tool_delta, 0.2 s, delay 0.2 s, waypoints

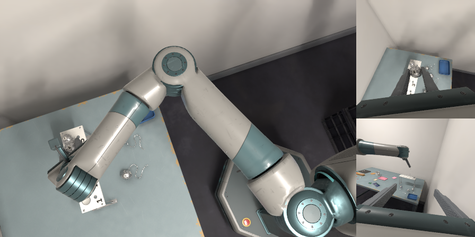R 260 825 621, -81 27 -53, -54 1 84, 128. L -315 955 122, -34 85 41, 76 0 65, 39. Camera 1349, 0 98 21, 100 0 0

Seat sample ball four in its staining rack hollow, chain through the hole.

R500500499500500500500 L519464510500502502495
